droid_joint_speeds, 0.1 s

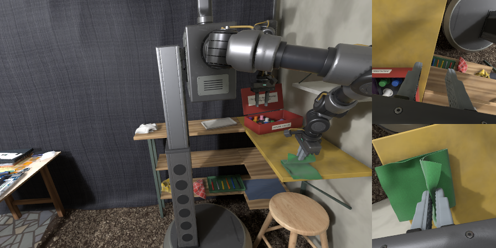R joints 80 35 -123 109 -35 -14 -21, 425 -164 69, 2 34 -94, 6 94 34, 8. L joints 102 10 -109 134 -70 -2 120, 349 99 246, 0 0 -100, -100 3 0, 37. Torso joints 836. Base. Camera -72 -891 548, 0 93 -36, 100 -4 -8

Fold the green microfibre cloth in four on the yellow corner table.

[-0.03, 0.08, -0.05, -0.01, 0.16, 0.02, -0.14, 0.93, 0.00, 0.00, 0.00, 0.00, 0.00, 0.00, 0.00, 0.66, -0.001, 0.000, 0.000, 0.00]
